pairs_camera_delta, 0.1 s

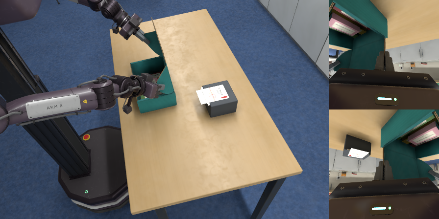R -15 -87 972, 59 -7 81, -76 -39 52, 2. L -75 -310 1159, 77 59 24, 45 -77 45, 2. Base. Camera 860, -11 -62 -78

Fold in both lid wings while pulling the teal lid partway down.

R: position x=-12 y=-10 z=+12 rotation rx=+4.3 ry=+11.4 rz=+14.8 grip=-2 | L: position x=-4 y=+15 z=-11 rotation rx=-4.7 ry=-11.2 rz=-14.9 grip=-2 | base forward=+0 left=+0 turn_left=+0.0
